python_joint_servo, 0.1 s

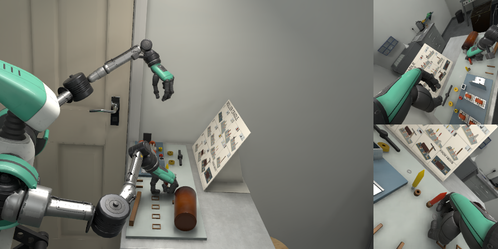R joints 86 6 -73 83 36 -89 69, 587 87 867, 0 0 -100, 100 0 0, 13, tips 17 27 106, 18 67 107, 6 43 74, -10 40 66, -22 39 59. L joints 132 44 -86 38 111 -96 -42, 614 382 1165, 0 0 -100, -71 71 0, 18, tips 15 -30 124, 24 -63 126, 6 -63 125, -10 -41 66, -21 -39 60. Torso joints 169. Base. Camera 260 -1162 1648, 28 89 -35, 96 -26 10
right.servo_j([1.501, 0.113, -1.278, 1.452, 0.631, -1.561, 1.200])
right.gripper.move(0.013)
right.move_thumb(0.017, 0.027, 0.106)
right.move_index(0.018, 0.067, 0.107)
right.move_middle(0.006, 0.043, 0.074)
right.move_ring(-0.010, 0.040, 0.066)
right.move_little(-0.022, 0.039, 0.059)
left.servo_j([2.299, 0.770, -1.496, 0.671, 1.946, -1.668, -0.741])
left.gripper.move(0.018)
left.move_thumb(0.015, -0.030, 0.124)
left.move_index(0.024, -0.063, 0.126)
left.move_middle(0.006, -0.063, 0.125)
left.move_ring(-0.010, -0.041, 0.066)
left.move_little(-0.021, -0.039, 0.060)
torso.move(0.169)
base.move(0.000, 0.000, 0.000)

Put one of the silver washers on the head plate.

right.servo_j([1.501, 0.112, -1.278, 1.451, 0.632, -1.560, 1.200])
right.gripper.move(0.006)
right.move_thumb(0.017, 0.032, 0.106)
right.move_index(0.018, 0.063, 0.108)
right.move_ring(-0.010, 0.040, 0.067)
right.move_little(-0.022, 0.039, 0.060)
left.servo_j([2.300, 0.769, -1.496, 0.669, 1.946, -1.669, -0.741])
left.move_index(0.024, -0.064, 0.126)
